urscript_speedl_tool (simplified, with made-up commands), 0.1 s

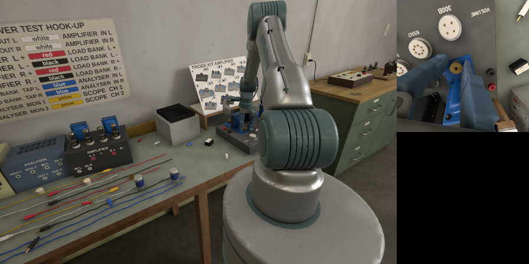R 209 532 967, -7 100 1, -100 -7 -1, 32. Base. Camera 589, -3 49 87, 100 7 0

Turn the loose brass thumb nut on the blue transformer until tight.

speedl(in_tool([0.028, 0.004, -0.008, 0.04, 0.18, -2.01]), a=5)
rq_move(164)
set_base([0.000, 0.000, 0.00])
